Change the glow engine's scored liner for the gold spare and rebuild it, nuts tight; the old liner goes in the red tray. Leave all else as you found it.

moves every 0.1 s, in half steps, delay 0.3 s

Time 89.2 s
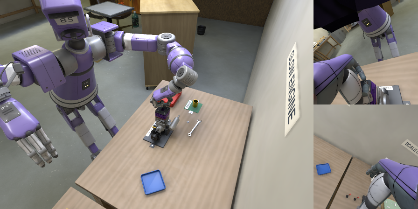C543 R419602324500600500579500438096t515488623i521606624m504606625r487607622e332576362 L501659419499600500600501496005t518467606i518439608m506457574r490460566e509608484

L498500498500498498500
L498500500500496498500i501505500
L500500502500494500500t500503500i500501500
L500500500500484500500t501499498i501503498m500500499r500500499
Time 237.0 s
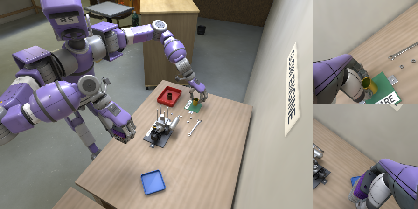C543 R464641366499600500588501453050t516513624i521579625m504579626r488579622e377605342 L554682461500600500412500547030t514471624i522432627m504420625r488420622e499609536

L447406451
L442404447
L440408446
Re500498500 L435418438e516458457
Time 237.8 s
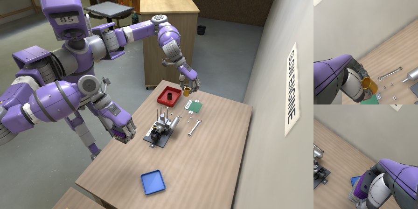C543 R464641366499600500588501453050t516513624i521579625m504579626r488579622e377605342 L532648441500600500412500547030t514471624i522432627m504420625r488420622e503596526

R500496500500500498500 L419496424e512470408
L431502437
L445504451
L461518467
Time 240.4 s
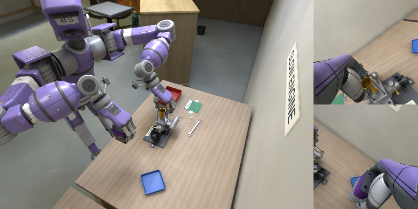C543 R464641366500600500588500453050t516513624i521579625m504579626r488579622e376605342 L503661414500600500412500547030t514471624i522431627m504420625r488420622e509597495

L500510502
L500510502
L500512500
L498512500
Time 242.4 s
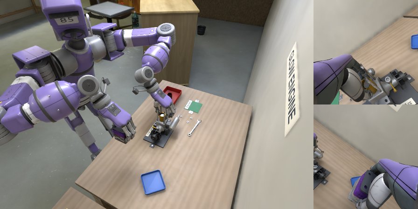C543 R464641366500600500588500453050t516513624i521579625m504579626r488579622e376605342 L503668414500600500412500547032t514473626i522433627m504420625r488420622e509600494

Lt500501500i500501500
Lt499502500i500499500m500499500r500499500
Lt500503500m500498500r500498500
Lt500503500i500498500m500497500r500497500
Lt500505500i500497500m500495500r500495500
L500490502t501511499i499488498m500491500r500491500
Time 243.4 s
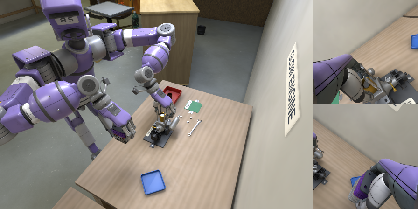C543 R464641366500600500588500453050t516513624i521579625m504579626r488579622e376605342 L503667414500600500412500547050t514482625i522423626m504412625r488411622e509599494

L505440503m500504500r500504500
R508498511 L517454510500504500500m500504500r500504500
R520498526 L533470520500508498500i500501500m500505500r500504500
R536498544 L553478533500514500500m500505500r500505500
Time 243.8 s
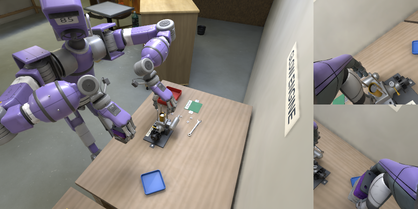C543 R464641366500600500588500453050t516513624i521579625m504579626r488579622e376605342 L503655414500600500412500547055t515486625i521420625m504413625r488412622e508593497

R546498556 L568480543500518500500m500505500r499505500e490504578
R556498567 L575482546500518500500m500503500e488506574
R563496576 L573484545500518500500r500502500e487512568
R565494580 L559494536500516500500e489512550
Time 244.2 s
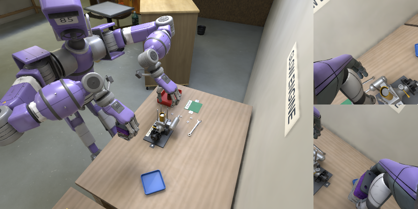C543 R469641373500600500588500453050t515513624i521579625m504579626r488579622e387605344 L512648419500600500415500553052t515486625i521421625m504419625r488417622e507593509

R568498582 L548512530500514500500
R565498580e591490548 L539530523500514498500
R565498578e586488555 L537548523500514498500
R561498575e576490556 L544568528500518500500
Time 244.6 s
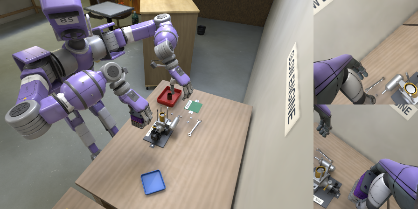C543 R483641389499600500588500453050t515513624i521579625m504579626r488579622e408604351 L526646428500600500423500564050t515486625i521421625m504421625r488420622e505596520

R556498569e566496554 L555584533500522500500
R546496554e551492548 L555584533498522500500
R536498544 L551582533500520500500
R524500529 L540560525500516498500
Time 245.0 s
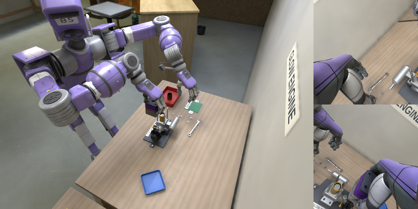C543 R497641407499600500588500453050t515513624i521579625m504579626r488579622e424602363 L536660434500600500433500574050t515486625i521421625m504421625r488420622e504602525

R512512516t499527495m501492498 L529546518500512498500
R505516507 L515524510
R500516502 L506508503500502500500
R500510500 L500500500
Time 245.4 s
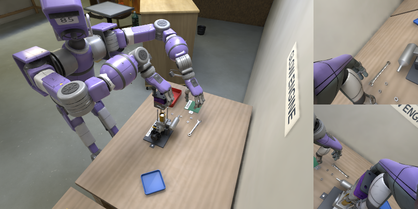C543 R503642413499600499588500453050t515513624i521579625m504579626r488579622e431602369 L545673439500600500442500581050t515486625i521421625m504421625r488420622e504607527

hold
Rt502528495m500492498
R498498500
hold
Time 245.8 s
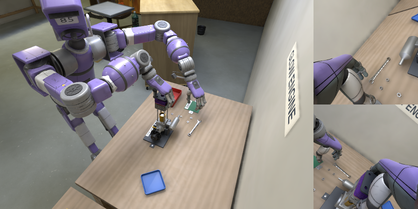C543 R503645414500600500588500453050t514513624i521578625m505579626r488579622e431603369 L546675440500600500443500582050t515486625i521421625m504421625r488420622e504608527

Lt500501500i500497501m500502499
R500498500 Lt500508500i499490501m500515492r500509497
Lt500517500i496481500m501531474r501530483
Lt500522499i495480498m502529461r502537463
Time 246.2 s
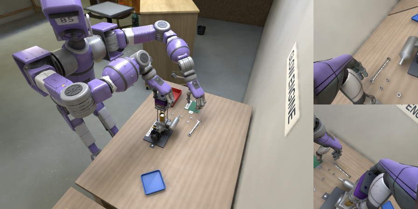C543 R503645414500600500588500453050t515513625i521578625m505579626r488579622e431603369 L546675440500600500443500582050t515486625i521421626m504421625r488420622e504608527

Lt500518498i496485497m502517461r502527452
Lm501506480r501510464
Lm500502493r500499485
Lm500501496r500500495
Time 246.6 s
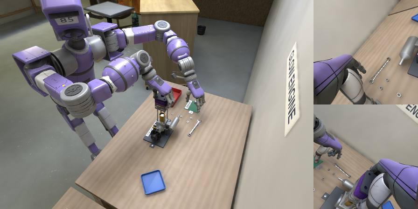C543 R503645414500600500588500453050t515513625i521578625m505579626r488579622e431603369 L546675440500600500443500582065t515506625i517399625m505453591r489456593e504607527

Lm500500496r500500498
hold
hold
R500500500 L500502500t500496501i499510501
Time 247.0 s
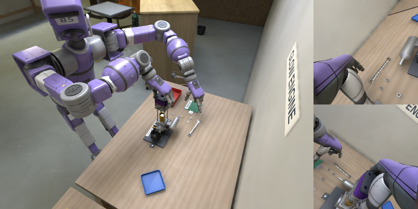C543 R503645414500600500588500453050t515513625i521578625m505579626r488579622e431603369 L546675440500600500443500582071t515512623i516395624m506457576r490460568e504607527

R500504500 L500506500t500490501i499516500
R500508500 L500510500t500488501i500516496
R500508500 L500512500t500489499i500513487
R500508500t503528494m500492498 L500510500t500490494i501512484
R500508500 L498510500t500489487i501510488
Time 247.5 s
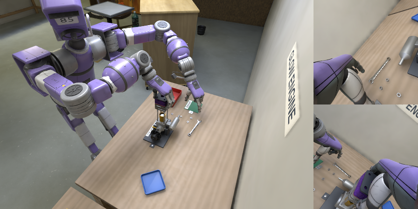C543 R503647414500600500588500453050t515513625i521578625m505579626r488579622e431604369 L546676440500600500443500582054t515502624i515411623m506456575r490460566e504608526

R498510500 L498510500t501489484i502510495
R498508500 L500510500t500490488i501509499
R498508500 L500510500t501488494i501505500
R500508502 L500510500t501489498i500505500
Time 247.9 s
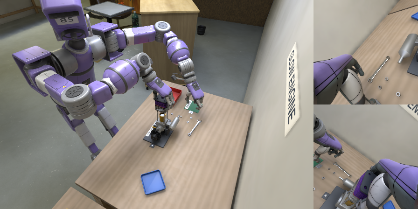C543 R504649414500600500588500453050t516513625i521578625m504579626r488579622e431605369 L546678440500600500443500582034t516489615i516425608m506456575r490460566e504609526

R500510502 L500510500t501489499i500504500
R498512500t500527494 L500510500t500500499i501505498m500500499r500500499
R498514498 L500512500t499506500i500501500m501500500
R498510500 L498510500t500501500i500501500m500500501
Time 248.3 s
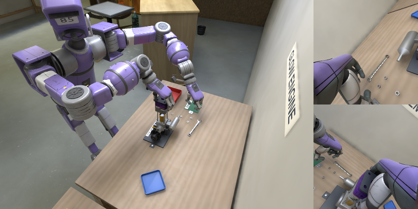C543 R504650414500600499588500453050t516513625i521579625m504579625r488579622e431607369 L546680440500600500443500582016t517476607i517433608m506456574r490460566e504609526

R498508500 L498510500t501497500i500500501m500500501
R500508500 L500510500r500500501
R500510500 L500510500t501496500
R498510500 L500510500t500493498i501508497m500500498r500500499
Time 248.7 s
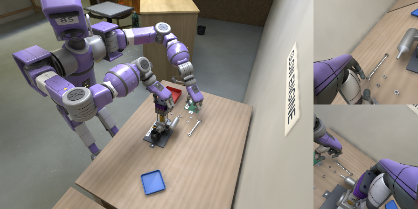C543 R503653414500600499588500453050t516513624i521579625m504579625r488579622e431608369 L546683440500600500443500582015t516476606i518435607m506457575r490460565e505610525

R498508500 L500510500t500499500i500501500m500500499r501500500
R498508500 L500510500t500498499i500502499
R500508500 L498508500t500502501i499496501m500500501r500500501
R500508500e500498500
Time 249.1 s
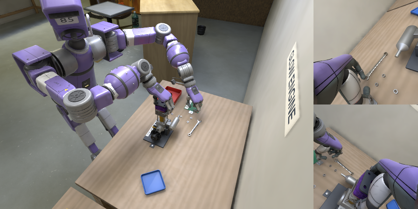C543 R503656414500600500588500453050t516514624i521579625m504579625r488579622e431610369 L546685440500600500443500582006t517469605i518439606m506457573r490460565e505611525

R498508500e500498500 Lt500501501
R498508500e500502500
R498510500e500506500 L500500502
R498510500e500506500
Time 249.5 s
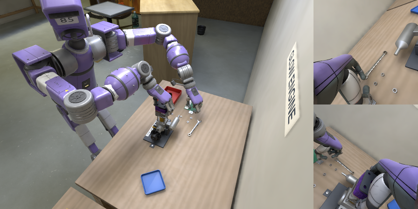C543 R504658414500600500588500453050t516513624i521579625m504579625r488579622e431610369 L546686440500600500443500582009t517471606i518436607m506457574r490460566e505612524

R498510500e500504500
R498510500
R500508500
R500508500
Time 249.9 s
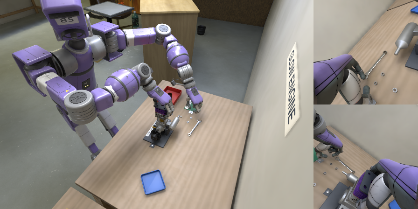C543 R503661414500600500588500453050t516514624i521579625m504579625r488579622e431611369 L546686440500600500443500582010t517470607i518435607m506457574r490460566e505612525

R498508500
R498508500
R498510500
R500510500
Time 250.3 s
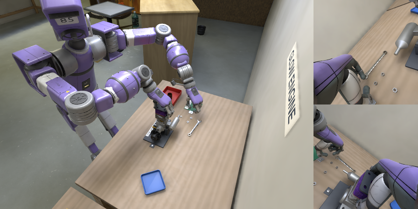C543 R504663414500600500588500453050t516513624i521579625m504579625r488579622e431613369 L546686440500600500443500582010t517470607i518435607m506457574r490460566e505612525

R500508500
R498508500
R498508500
R498506500
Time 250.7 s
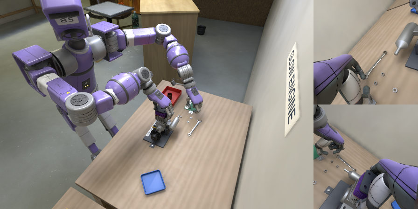C543 R504665414500600500588500453050t516513624i521579625m504579625r488579622e431614369 L546686440500600500443500582010t517470607i518435607m506457574r490460566e505612525

R498504500
R500502500
R500502500
R498502500
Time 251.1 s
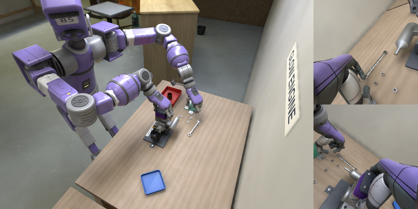C543 R503667414500600500588500453050t516514624i521579625m504579625r488579622e431615369 L546686440500600500443500582010t517470607i518435607m506457574r490460566e505612525

R498504500
R498506500
R498508500t500527495
R498510500
hold
R500498500
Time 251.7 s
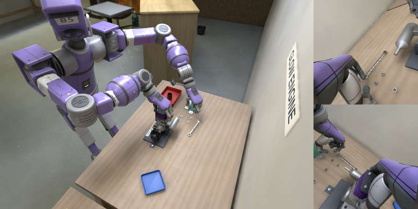C543 R503667414500600500588500453050t516514624i521579625m504579625r488579622e431616369 L546686440500600500443500582010t517470607i518435607m506457574r490460566e505612525

hold
hold
hold
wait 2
R498502500t500517498i500490499m500495499r500498500
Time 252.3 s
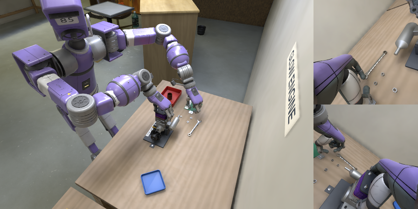C543 R504667414500600500588500453052t516512625i521579625m504580626r488580622e431616369 L546686440500600500443500582010t517470607i518435607m506457574r490460566e505612525

Rt500503500i500498500m500499500r500499500
Rt500499500i500501500m500501500r500501500
Rt500499500i500501500m500501500r500502500
Rt500498500i500502500m500502500r500502500
Rt500498500i500502500m500502500r500503500
Rt500493500i500507500m500507500r500507500
Ri500508500m500508500r500507500
Ri500505500m500505500
hold
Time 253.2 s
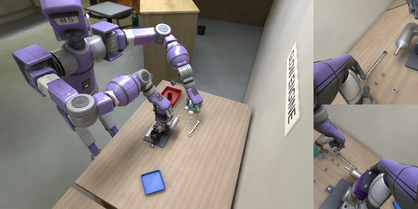C543 R503668414500600500588500453060t516509625i521584625m504584626r488584622e431616369 L546686440500600500443500582010t517470607i518435607m506457574r490460566e505612525

hold
Rt499500500
hold
Rt500501500
R500494500
R500478500
R500460500
R500442500
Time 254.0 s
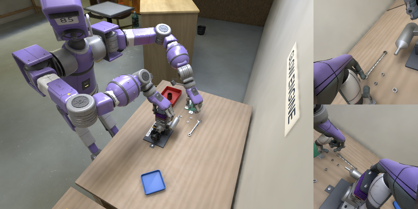C543 R503667414500600500588500453069t515505625i521589625m504589626r488589622e431616369 L546686440500600500443500582010t517470607i518435607m506457574r490460566e505612525

R498434498
R489440491
R477456479500502500500e481470480
R460470461500504500500
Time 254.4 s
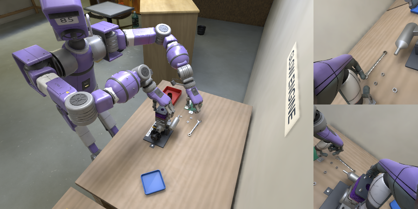C543 R503658414500600500588500453069t515505625i521589625m504589626r488589622e431610368 L546686440500600500443500582010t517470607i518435607m506457574r490460566e505612525

R442480445500504500500
R426480429500506500500
R412478417500506502500e406490434
R403476410500508502500e388486432
